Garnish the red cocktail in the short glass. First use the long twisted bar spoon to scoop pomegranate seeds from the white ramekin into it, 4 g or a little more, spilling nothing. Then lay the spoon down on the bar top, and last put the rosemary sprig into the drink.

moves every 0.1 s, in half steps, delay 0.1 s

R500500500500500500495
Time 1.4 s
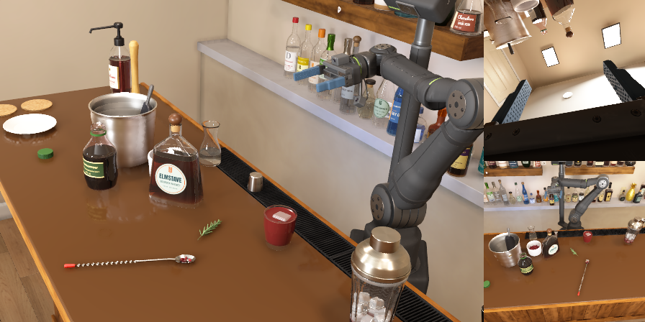C526 R541617608410517461539491408110

R497498501503498499500
R492494503506494496489
R481488506513486493500
R471480508521478490495
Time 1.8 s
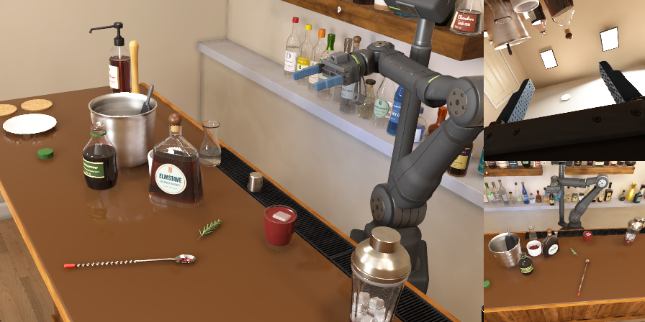C526 R540616609411520458541494409099

R455474513530470489500
R441470515539462489495
R425470516544458489500
R414472510547456492494
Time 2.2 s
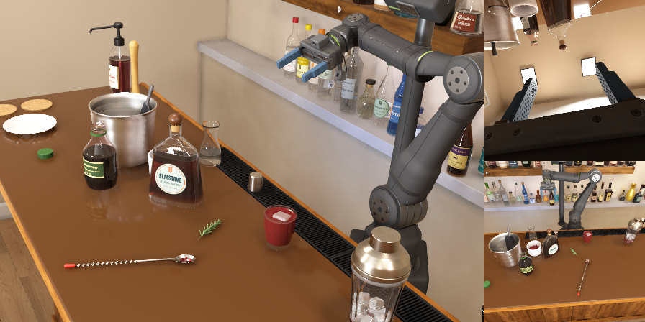C526 R529610611426539446562510422089

R405476506547456497500
R400478498546454499495
R397482490545454500500
R395486485543454504495
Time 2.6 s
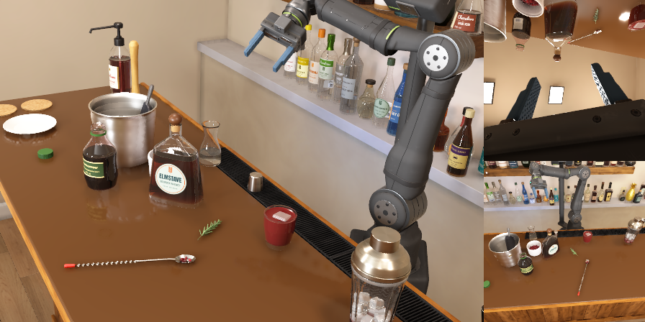C526 R506605611449564442586531459078

R397490477539454507500
R399494469538454508494
R399496460537454507500
R403500453534458508495
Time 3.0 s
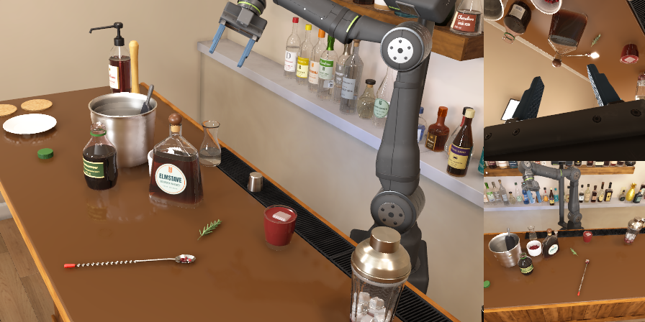C526 R484603605466578448591541501067

R406504446531460509500
R409504436530460511495
R416508432529462510500
R419510425528464512494
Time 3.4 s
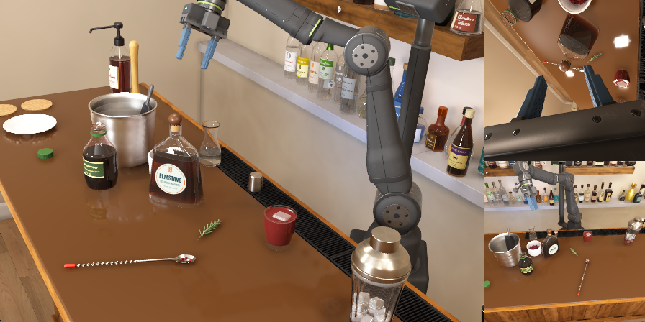C526 R468604594473586457585542532057

R424516421526466511500
R432518418524468510495
R437524416521470511500
R443534415520472510495
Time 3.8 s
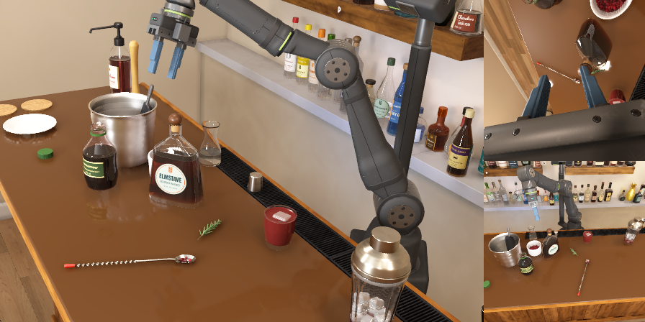C526 R452608578476592468570539560046

R448544417518476509500
R449556420517476511500
R454562423515478510500
R459566423515478510500
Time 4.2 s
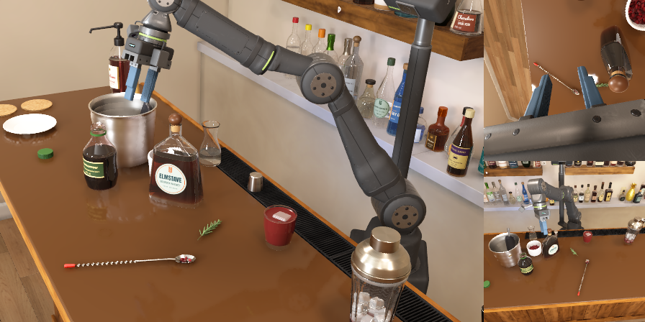C526 R441618560475594476555534577041

R460570419515478510500
R465570419515476510500
R469570419515476510500
R474570415517474511500
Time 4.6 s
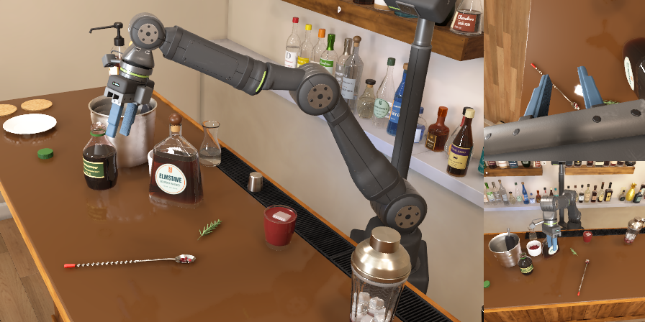C526 R432633543472595483538527588041

R479566418517476511500
R483568415515474510500
R489568416515474510500
R491570412517472511500
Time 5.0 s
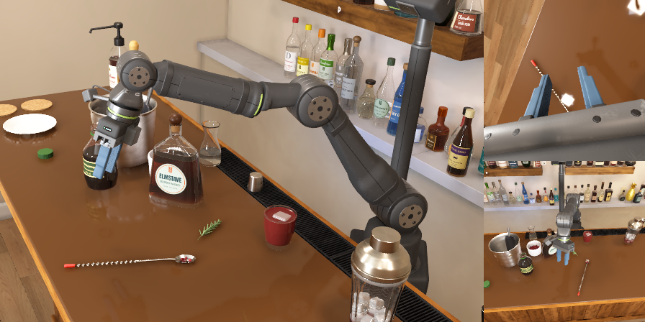C526 R428647525468594489519518597041

R495564412517472511500
R499564414517472511500
R502558420515474510500
R505546437512478508500
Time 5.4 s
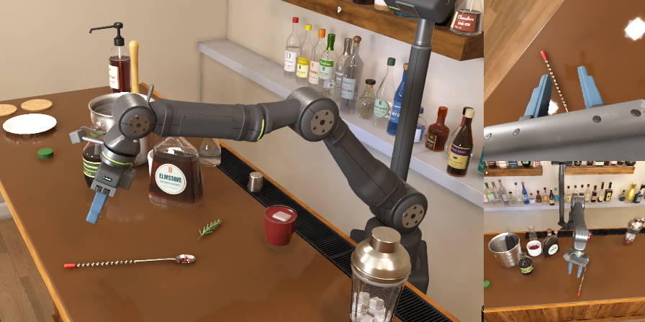C526 R427661507463593494498506600041

R504534453508484506500
R504520471504490505500
R501512485504494502500
R500504496
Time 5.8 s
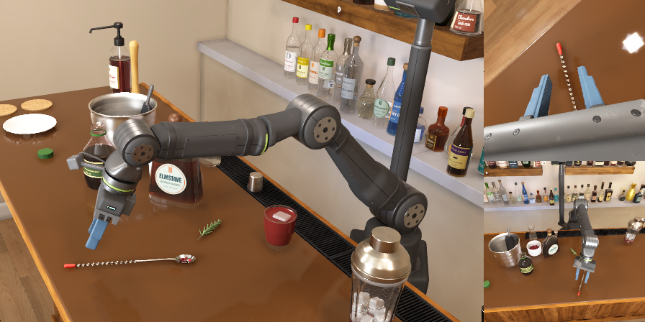C526 R428668498460591495487500599041

hold
hold
R496508500498500499497
R489520499498500499491
R482536495500500500500
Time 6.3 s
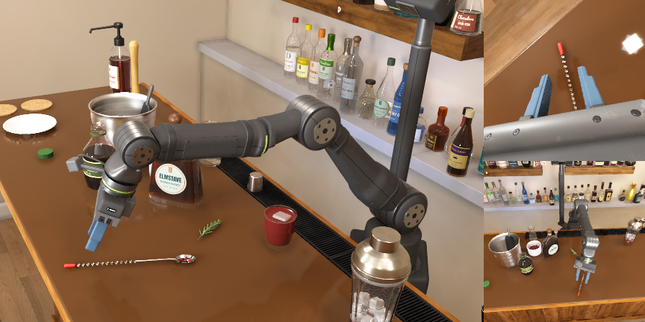C526 R427669497460591495487500599041

R479544494500500500487
R479546496
R485538499
R492528498
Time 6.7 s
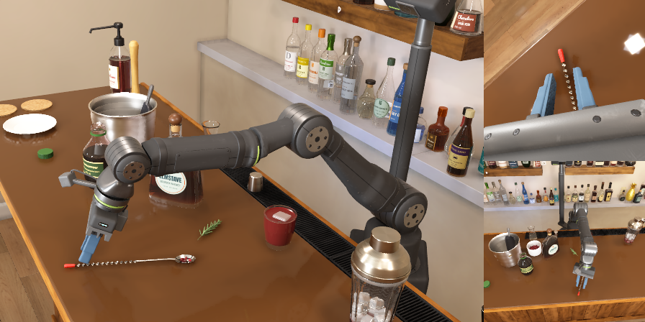C526 R423677497460592495487500599028

R494518499
hold
R500502500500500500497
hold
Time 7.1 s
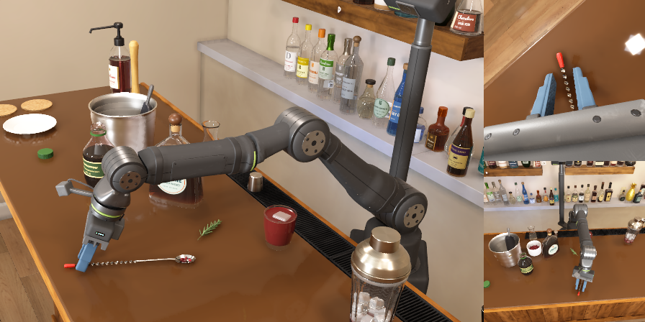C526 R422681496460592494487500599028

hold
hold
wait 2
R500502500
R500504500
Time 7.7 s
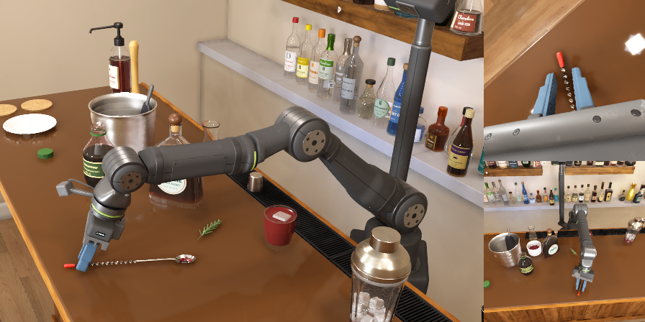C526 R422681496460592494487500599025

R500506500
R500506500
R500506500
R500500500
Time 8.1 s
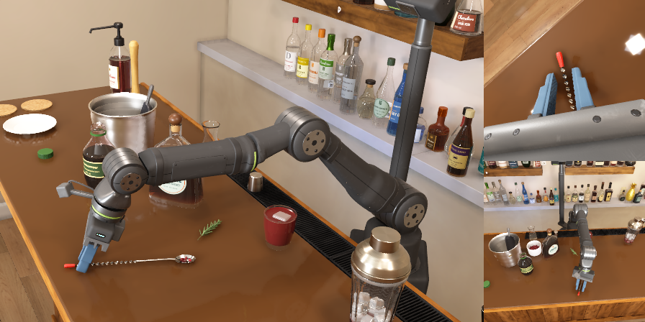C526 R422682496460591494487500599025

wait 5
R500500500500500500475
hold
hold
hold
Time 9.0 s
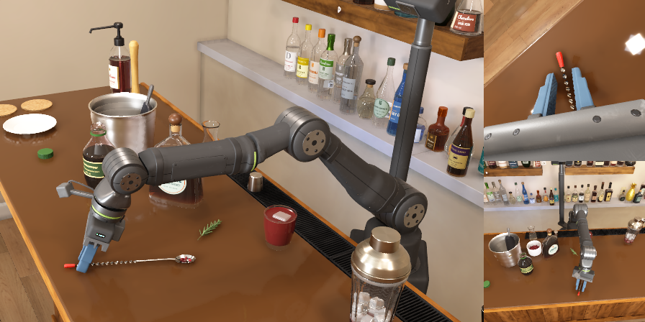C526 R422682496460592494487500599006

hold
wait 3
R498494499
R498484499
R500464500
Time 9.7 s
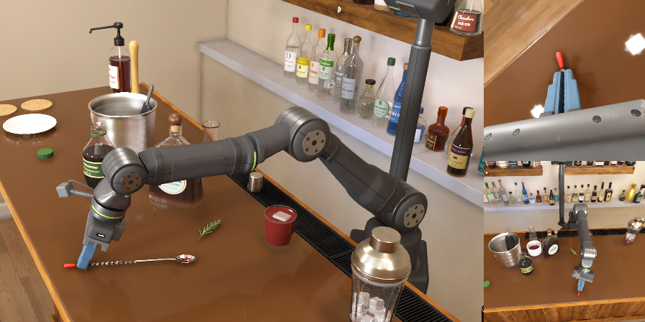C526 R422681496460592494487500599004

R502444501
R500426500
R500420500
R500438500
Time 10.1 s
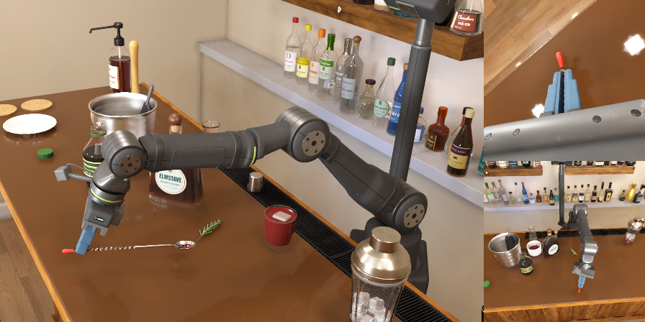C526 R422668496460592494487500599004

R500458500
R500480500
hold
hold
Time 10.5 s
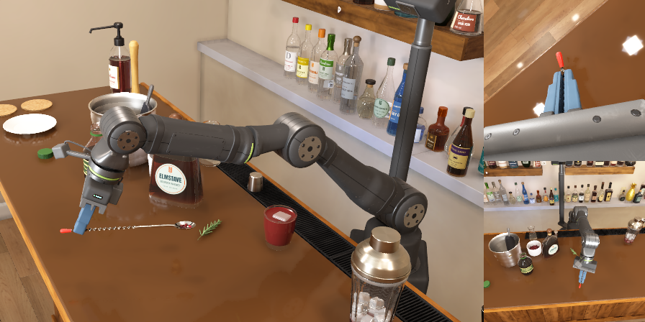C526 R422661496460592494486500599004

hold
hold
R502494505499498502500
R504484513
R511468528501498503500
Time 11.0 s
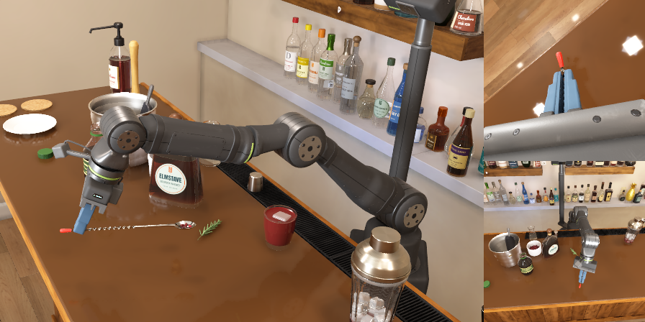C526 R422661497460591494486500599004

R515456537501498503500
R521438551500496504500
R523430561499496506500
R525420574498496508500
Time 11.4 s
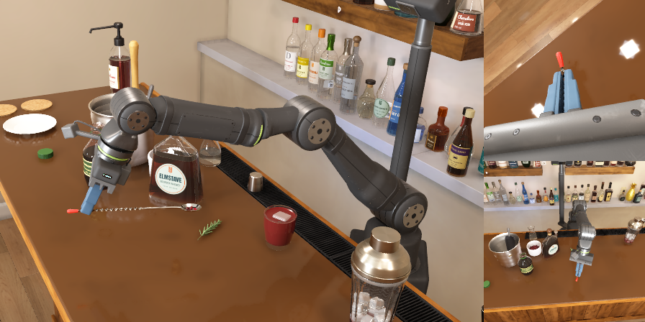C526 R426650506457590493484500599004

R525420574499496506500
R523418579498496508500
R520422580498496508500
R518420588498498508500
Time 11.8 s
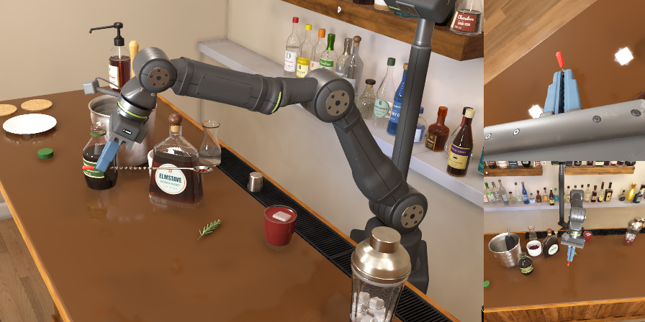C526 R430635520452587491481500598004

R515424589499500511500
R512426591498500513500
R507428596498500513500
R499434603498502513500
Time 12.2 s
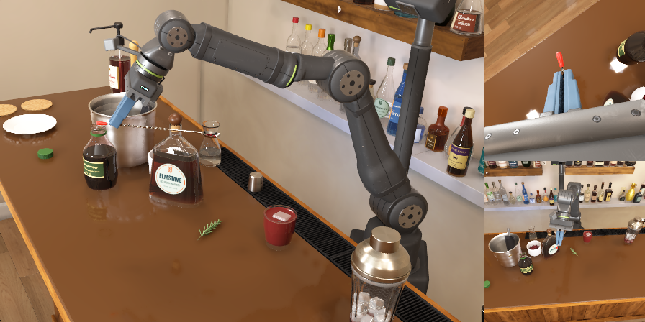C526 R434618538446583489480500598004

R495442603497502514500
R487456601496502516500
R479468599496502521500
R471486588496502521500
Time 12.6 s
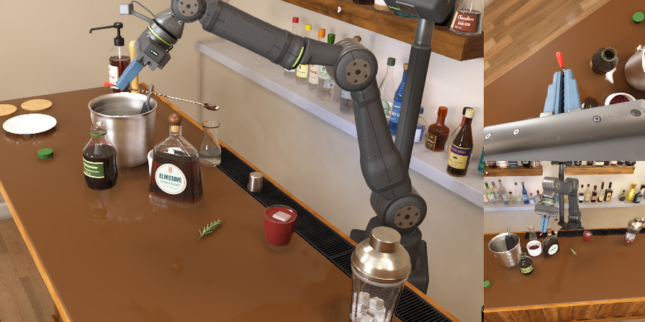C526 R433606560437577488481500598004

R466500575497500519500
R461518559497496519500
R460532547495492518500
R461544532495488518500
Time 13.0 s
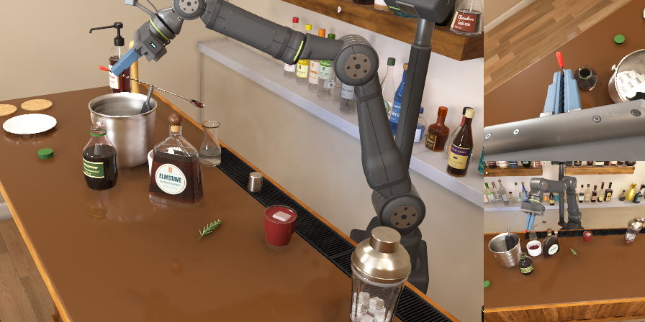C526 R426606577427567485480500598004

R464550518496486516500
R470552507495484515500
R473552500495482513500
R479546498496482512500
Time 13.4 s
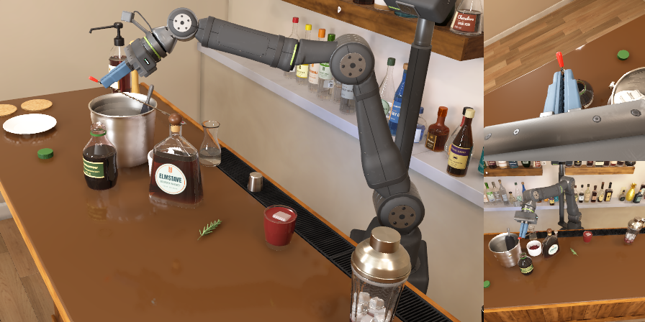C526 R418616582421556475470500595004

R485538495496484507500
R491526495498490504500
R495516497499494502500
R498506499
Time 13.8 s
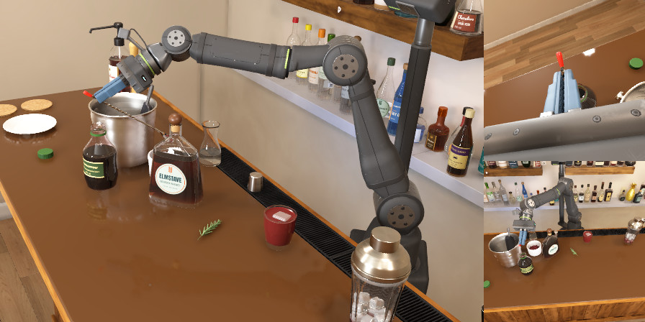C526 R415624581421551466460500592004

hold
hold
hold
hold
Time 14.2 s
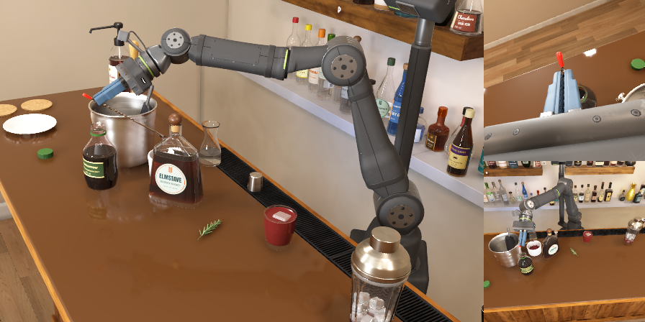C526 R414625581421551465459500591004

R507502490498492504500
R516504481495484509500
R530508473491474513500
R541510467486466518500
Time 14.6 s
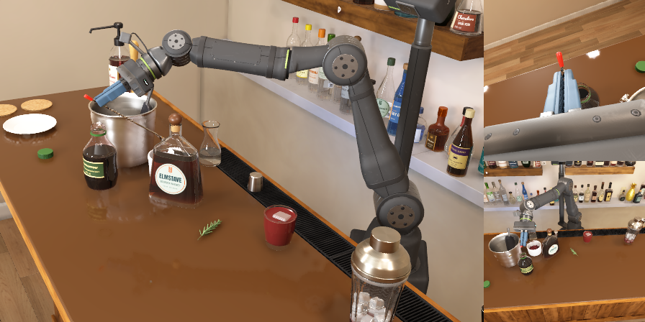C526 R417625578422546458452500588004

R549508478480466526500
R549504496478474529500
R542508510479484528500
R528518516482494522500
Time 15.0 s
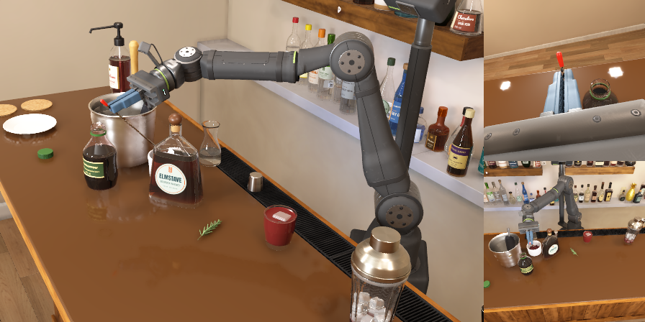C526 R427627575426525437435500576004

R513526514
R503534504501500498500
R493542496512500486500
R488544494517500480500
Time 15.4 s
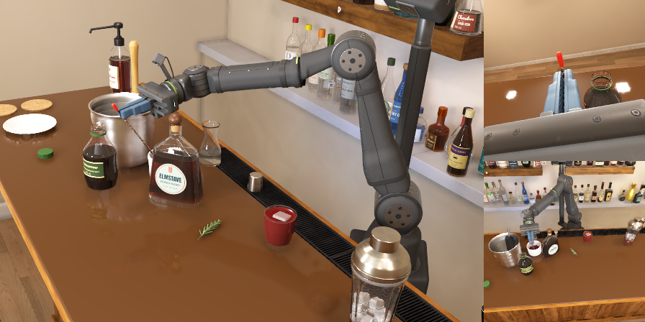C526 R429632577426517435434500575004

R488542496517500480500
R492538498518500482500
R494532499518500482500
R492524498516500481500
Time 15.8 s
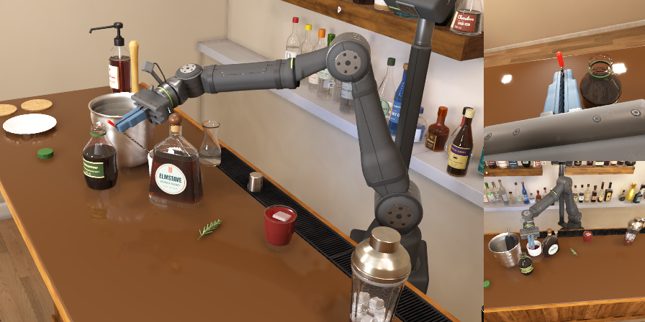C526 R427641576430535438434500575004

R488520494517500480500
R484516487519500480500
R483510485518500482500
R487504486514502485500
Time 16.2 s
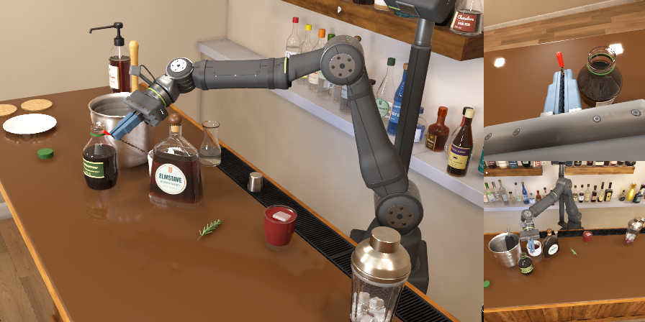C526 R424645574436553444434500575004

R487498486515504492500
R488490487516506499500
R490484484514506503500
R492480485508504502500
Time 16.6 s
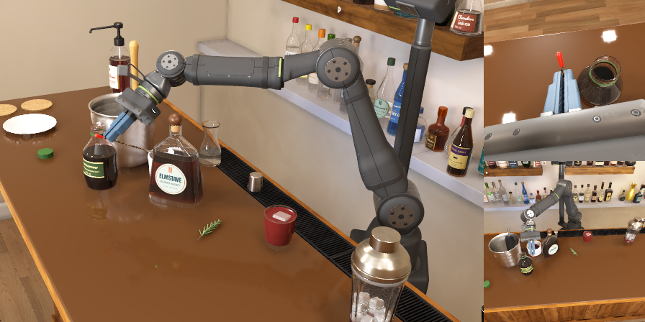C526 R421645572438562451436496576004

R492482485496496491500
R494488486484488478500
R491490487486488475500
R492490485497490479500
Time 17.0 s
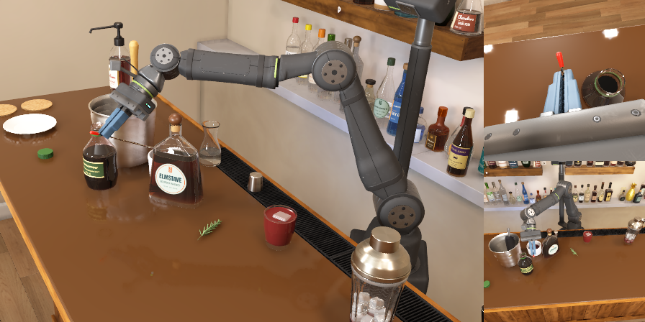C526 R420641568443565449434501575004

R489492486514498485500
R488494489528504489500
R489494490531506487500
R492498494527504482500
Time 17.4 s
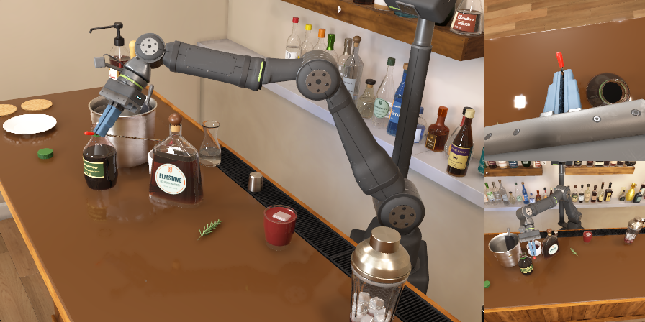C526 R417639565454577456433503574004

R495500497520502483500
R496500498513500488500
R500500500505500494500
hold
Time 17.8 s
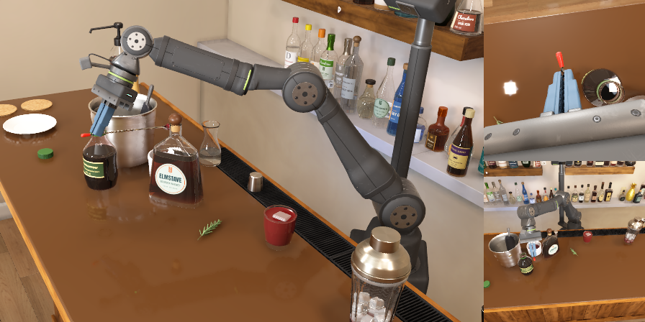C526 R416639565461586466434500575004

hold
hold
hold
hold
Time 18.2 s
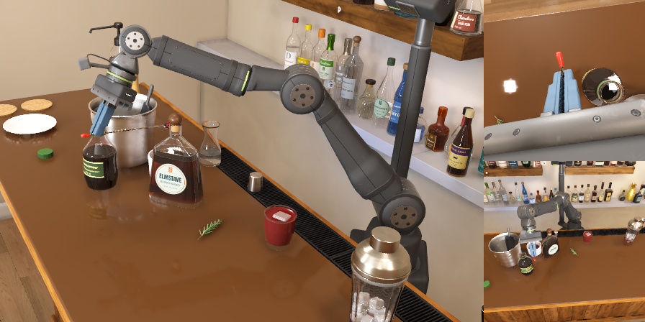C526 R417639565462586467434500575004

R502496501
R505492503
R510484503503500499500
R515476505
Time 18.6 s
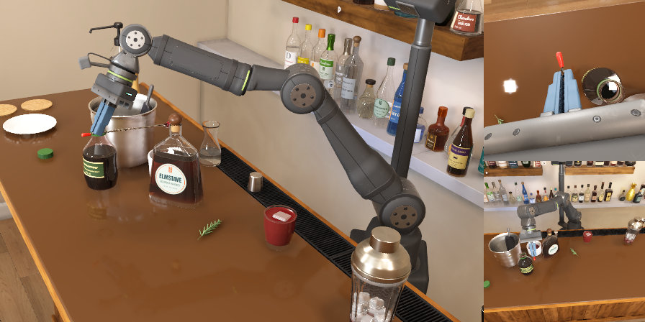C526 R417638565462586467434500575004

R522468505501500498500
R529462506501500498500
R535454502502500496500
R541450499502500496500
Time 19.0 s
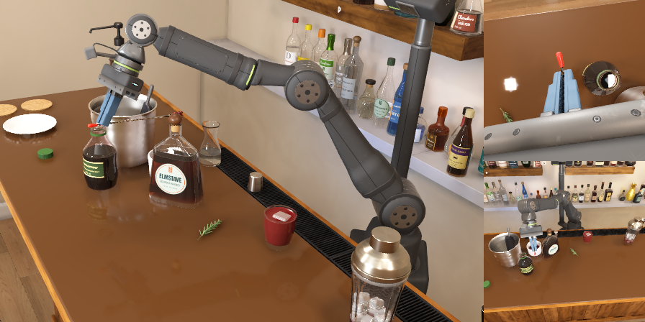C526 R421632566463587468434500575004

R548450493502500496500
R552450486504500497500
R555456476505500496500
R557462468
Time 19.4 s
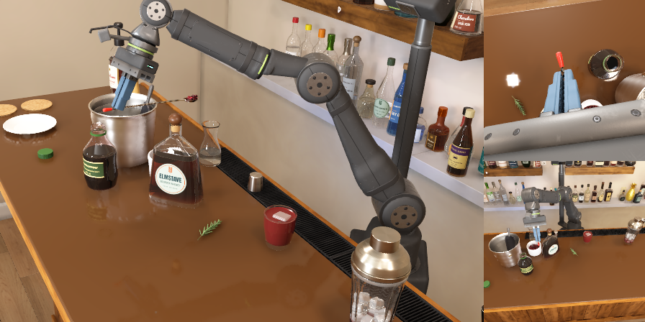C526 R431621564465588469434500575004

R557472459503502495500
R557480450505500496500
R553494444505500496500
R554500438502500496500
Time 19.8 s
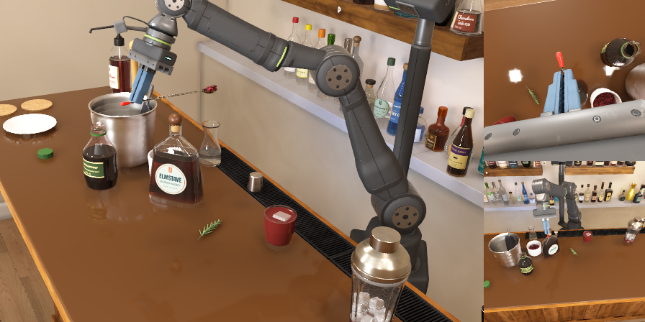C526 R443615556467590472435500576004

R550512433502500496500
R552518428502498496500
R548524428505498496500
R547530425
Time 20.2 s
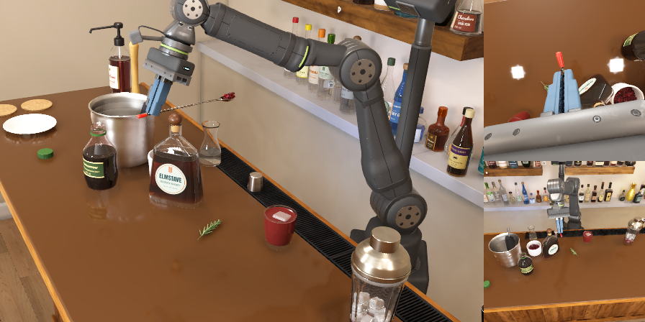C526 R454617542469591473435500576004

R545536424502498496500
R544538426502496496500
R543544425502496496500
R541546429502496496500
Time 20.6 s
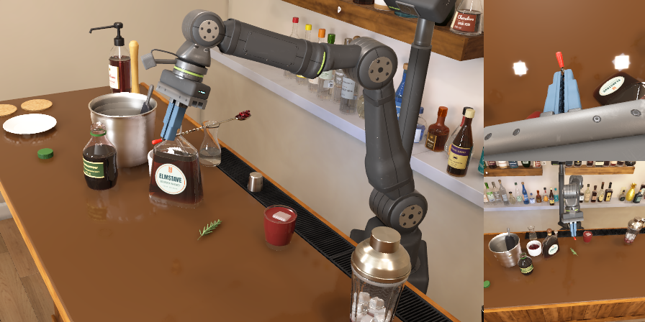C526 R464625526472593475433500575004

R542550427502496496500
R543552428504496497500
R544554431504494497500
R541554433502494496500
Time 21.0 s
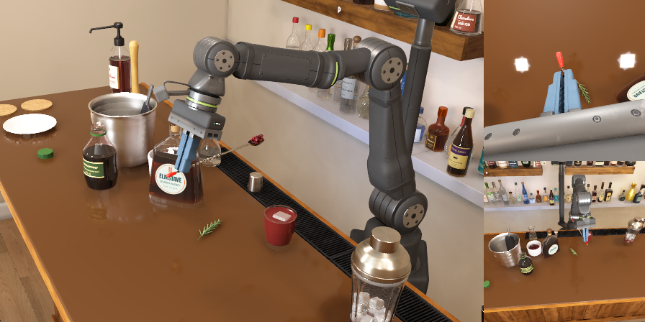C526 R473635510474594476431500573004

R539552437501494498500
R538552439501494498500
R537550445501496498500
R534548450502496496500
